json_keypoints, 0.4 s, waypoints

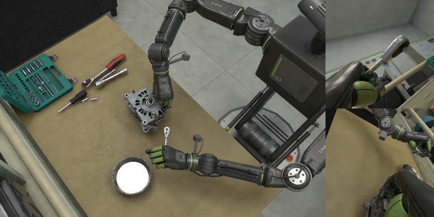R 439 -299 849, 2 0 -100, 51 86 1, 0, tips 17 38 105, 19 53 106, 6 43 68, -10 41 60, -21 40 54. L 665 -146 913, 74 -58 -34, -21 28 -94, 0, tips 26 -67 106, 21 -44 62, 5 -40 64, -10 -36 59, -18 -33 50. Camera 855 181 1968, -30 -37 -88, -76 65 -1
{"right": {"points": [436.7, -298.5, 968.5, 433.7, -307.2, 848.5, 443.9, -290.0, 848.6], "thumb": [17.3, 37.5, 105.0], "index": [19.3, 53.4, 106.5], "middle": [6.3, 43.3, 67.6], "ring": [-10.0, 41.0, 60.2], "little": [-21.3, 40.3, 54.2]}, "left": {"points": [576.1, -76.1, 954.0, 662.8, -142.9, 903.9, 667.1, -148.4, 922.6], "thumb": [26.2, -66.7, 106.3], "index": [21.0, -44.5, 62.4], "middle": [5.2, -39.9, 63.6], "ring": [-10.3, -35.9, 58.9], "little": [-17.8, -33.4, 50.4]}}

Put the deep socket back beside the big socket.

{"right": {"points": [436.5, -297.7, 966.2, 434.2, -307.6, 846.3, 442.9, -289.6, 846.3], "thumb": [18.2, 39.6, 104.5], "index": [19.4, 51.5, 106.1], "middle": [6.3, 43.4, 68.6], "ring": [-9.6, 41.4, 61.5], "little": [-21.1, 40.1, 55.3]}, "left": {"points": [576.4, -76.3, 954.4, 663.0, -143.1, 903.9, 667.3, -148.6, 922.6], "thumb": [27.0, -83.8, 91.1], "index": [20.1, -39.8, 61.3], "middle": [5.3, -40.2, 63.0], "ring": [-11.5, -38.1, 57.2], "little": [-16.0, -36.4, 49.2]}}
